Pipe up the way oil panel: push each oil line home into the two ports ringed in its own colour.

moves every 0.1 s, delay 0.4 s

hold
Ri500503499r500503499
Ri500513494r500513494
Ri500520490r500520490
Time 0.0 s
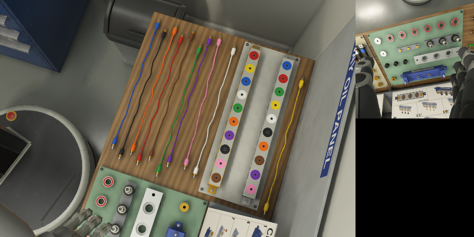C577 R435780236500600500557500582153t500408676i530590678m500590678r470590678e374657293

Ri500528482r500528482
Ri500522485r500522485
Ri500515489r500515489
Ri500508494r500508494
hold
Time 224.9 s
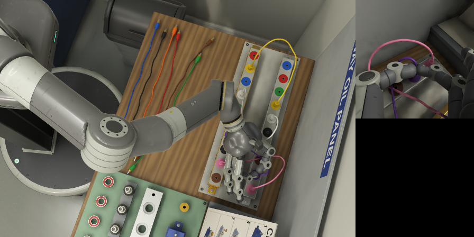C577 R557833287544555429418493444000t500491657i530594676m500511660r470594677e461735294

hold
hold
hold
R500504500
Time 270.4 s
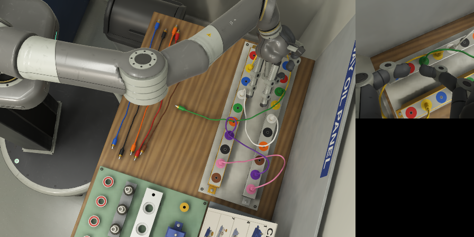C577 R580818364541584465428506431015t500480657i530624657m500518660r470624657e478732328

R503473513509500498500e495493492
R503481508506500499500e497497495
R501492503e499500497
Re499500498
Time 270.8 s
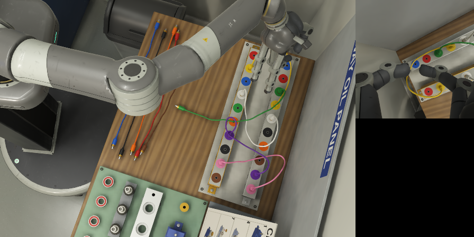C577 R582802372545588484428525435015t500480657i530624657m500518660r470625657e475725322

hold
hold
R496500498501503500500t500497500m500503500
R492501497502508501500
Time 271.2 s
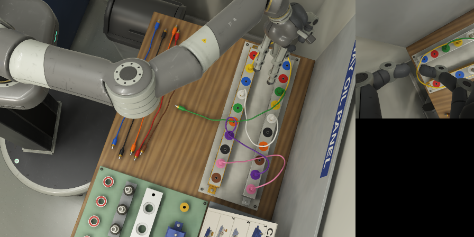C577 R583797374546588488428529436015t500480657i530624657m500518660r470625657e474724321

R487501495503512502500
R484502494504515503500
R482502492504516503500
R481502493504517503500
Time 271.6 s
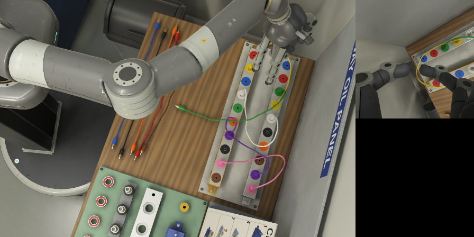C577 R580797373544589487423530443020t500478657i530624657m500520660r470625657e474723320

R482501492504517503500e497492499
R482501493504517503500e497494498
R482502492504517504500
R482502492505517504500
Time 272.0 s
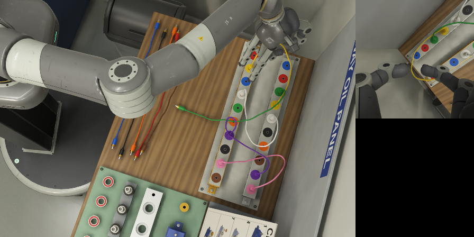C577 R572798370537591482411530467021t500477658i530624657m500521660r470625657e472717320

R482502492505517503500
R482501492504517503500
R482501492504517504500
R482502492504517504500e495494496
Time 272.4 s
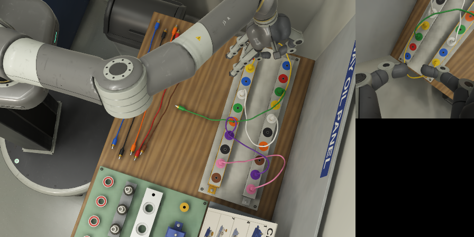C577 R565799367529594481404528490021t500477658i530624657m500521660r470625657e470714318

R482502492504517503500e495494495
R482502491504517503500e494493494
R481501492505517504500
R481502492505517504500
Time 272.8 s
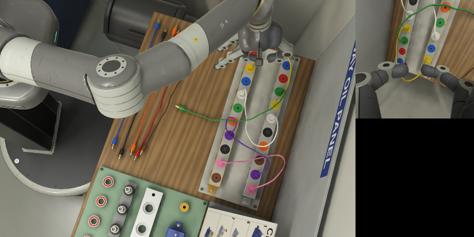C577 R556800363520596480404523518021t500477658i530624657m500521660r470625657e467710317

R482503492504517503500
R482503492504517503500
R481504491505517503500
R480504491505517503500e491496488
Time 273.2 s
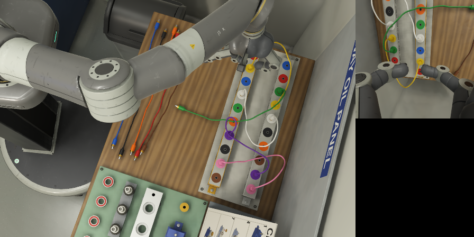C577 R547801359510598484413516547021t500477658i530624657m500521660r470625657e464706314

R480506491505517504500
R479509491505516504500
R478511490504517503500
R477512489504517503500
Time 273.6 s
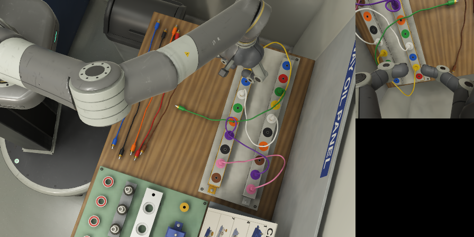C577 R539802356503599488427510567021t500477658i530624657m500521660r470625657e460702310

R476515488505517503500
R474520488505517503500e488503482
R472526487505517503500e488506480
R471530487505516503500e488507481
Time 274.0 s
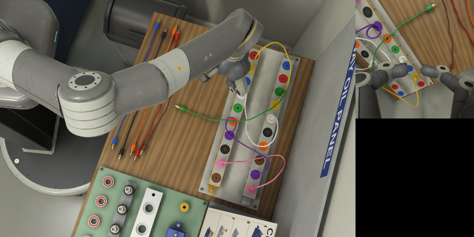C577 R528808351496600496449501586021t500477658i530624657m500521660r470625657e455700305

R471530488504516503500e488507482
R472528488504515503500
R479522491504511502500
R486515493502507501500
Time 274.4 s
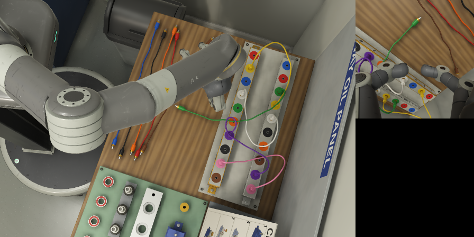C577 R515820346492600505474493596021t500477658i530624657m500521660r470625657e449701297

R493507497501503501500
hold
hold
hold
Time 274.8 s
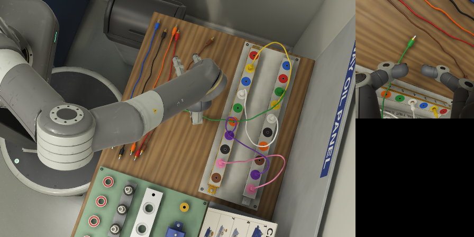C577 R507828343491599511489488599021t500477658i530624657m500521660r470625657e445704291

R500509499
R499520497500501500500
R499529495e508518496
R499533495e508521495
R499531496e508520497
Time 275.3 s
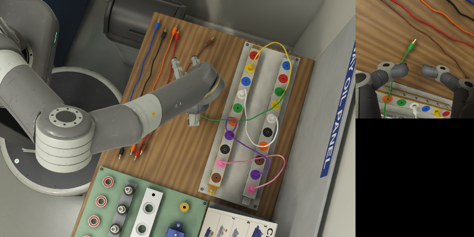C577 R506829342490599511489488599021t500477658i530624657m500521660r470625657e445705291

R499526497e507518498
R500519499e505512499
R499513500e504508500
R500506500e502504500
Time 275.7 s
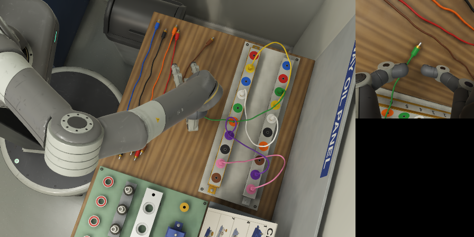C577 R506844340490599512490487599021t500477658i530624657m500521660r470625657e449714289

Re500501500
Rt500499502
Rt500504502m500496500
Rt500505502m500495500
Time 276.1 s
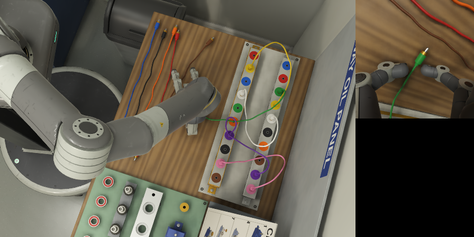C577 R506850340490599511490488599021t500477657i530624657m500521660r470625657e451718289

Rt500504501m500495500
Rt500503501m500495500
Rt500502501m500495500
Rt500502501m500495500
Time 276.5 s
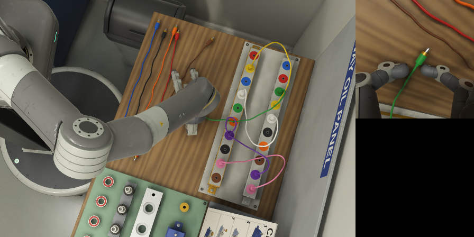C577 R506850340491599511490488599018t500479657i530624657m500519660r470625657e451717289

Rt500503501m500495500
Rt500503501m500495500
Rt500503501m500495500
Rt500504501m500495500
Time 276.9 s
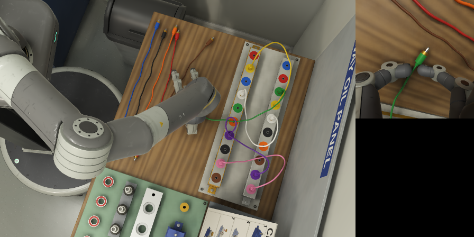C577 R506850340491599511490488599007t500483657i530624657m500513660r470625657e451717289

Rm500495500
Rt500504500m500494499
R499502501t500501499m500496497
Rt500505497i500496504m500491494r500495504
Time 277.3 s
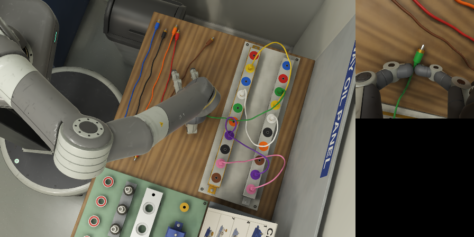C577 R506850340491599511490488599000t500486658i530624657m500508661r470625657e451717289

R499502501t500508495i500493506m500486490r500493506
Rt500509495m500484490r500493506
Ri500492506r500492506
Ri500492506r500492506
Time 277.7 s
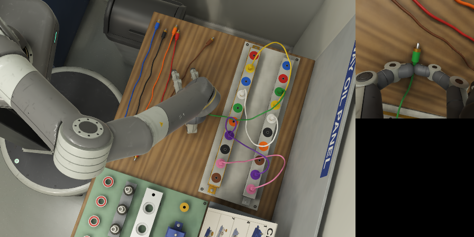C577 R506850340491599511490488599000t500487658i530624657m500508661r470624657e451717289

Ri500492506r500492506
R500499500i500492505r500492505
R500497500i500492505r500492505
R500493500t500507497i500492505m500487492r500492505
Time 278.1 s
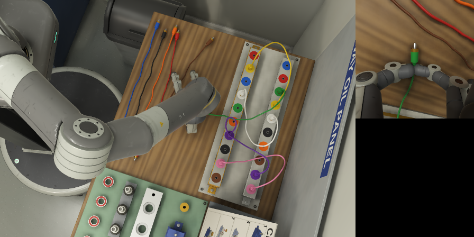C577 R506850340490599511490488599000t500488657i530616664m500507660r470616664e451718289

R499489500t500504499i500492505m500491495r500492505
R499483500t500503499i500492504m500492496r500493504
R500479500i500495502r500496502e493487500
R500479500i500497501e493487500
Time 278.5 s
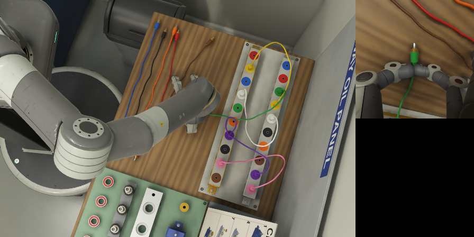C577 R506849340490599511490488599000t500488657i530605671m500507661r470605671e450717289

R500482501t500504498i500496501m500492495r500498500e495490500
R500490500e497495500
Rr500497501e499499500
R500500500r500497501
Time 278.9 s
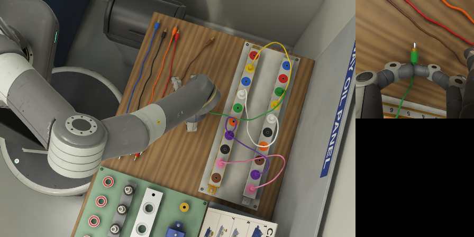C577 R506841340491599511490488599000t500488657i530598675m500507661r470599675e447711289

hold
R501499501
R502492501500500497500
R504484500501498493500
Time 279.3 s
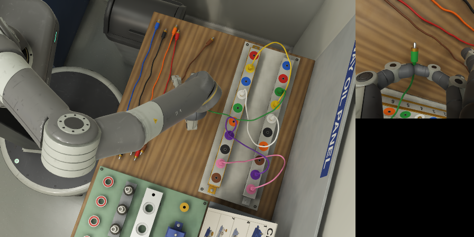C577 R506838340490599511490488599000t500488657i530594676m500507661r470595676e446709289

R506475500502496489500e477484490
R507469500503496486500e470482487
R509465500504496485500
R510465501504495485500
R512468501504495484500t500505498m500491494
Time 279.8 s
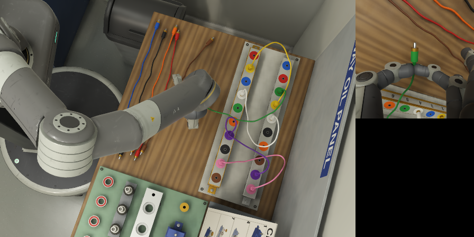C577 R507833340497599512487488598000t500488657i530594676m500507661r470594676e441704287

R514471501504495484500t500506497m500489493e471494488
R516476501504495484500m500488492e476501487
R519482501504495484500m500489493e482505488
R523488502504495483500m500488492e489510488
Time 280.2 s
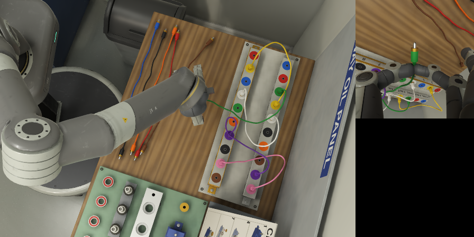C577 R513816341522596519476487596000t500488657i530594676m500507661r470594676e427696283

R526493502504495483500t500507496m500486491e494515488
R529499502504495484500t500508495m500485490e502519490
R532504501504495484500e506526489
R534509502504495483500e507538484
